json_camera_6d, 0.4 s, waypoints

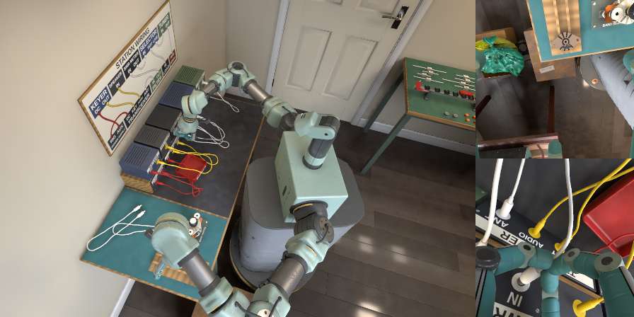R -248 -102 1343, -26 49 83, -21 81 -54, 0, tips 0 -10 132, -2 1 132, -12 1 132. L -166 305 847, -5 56 83, -6 -83 55, 142, tips 0 82 147, 71 -41 147, -71 -41 147. Base. Camera 1190, 5 -56 -83
{"right": {"position": [-0.248, -0.102, 1.343], "rotation": [0.941, 0.318, 0.113, -0.210, 0.814, -0.542], "gripper": 0.000, "thumb": [0.000, -0.010, 0.132], "index": [-0.002, 0.001, 0.132], "middle": [-0.012, 0.001, 0.132]}, "left": {"position": [-0.166, 0.305, 0.847], "rotation": [-0.997, 0.024, -0.077, -0.062, -0.830, 0.554], "gripper": 0.142, "thumb": [0.000, 0.082, 0.147], "index": [0.071, -0.041, 0.147], "middle": [-0.071, -0.041, 0.147]}, "base": [0.000, 0.000, 0.000]}

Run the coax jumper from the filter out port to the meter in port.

{"right": {"position": [-0.257, -0.100, 1.347], "rotation": [0.942, 0.317, 0.113, -0.209, 0.814, -0.541], "gripper": 0.000, "thumb": [0.000, -0.004, 0.128], "index": [-0.010, -0.006, 0.123], "middle": [0.001, 0.000, 0.125]}, "left": {"position": [-0.166, 0.305, 0.847], "rotation": [-0.997, 0.024, -0.077, -0.062, -0.831, 0.553], "gripper": 0.142, "thumb": [0.000, 0.082, 0.147], "index": [0.071, -0.041, 0.147], "middle": [-0.071, -0.041, 0.147]}, "base": [0.000, 0.000, 0.001]}
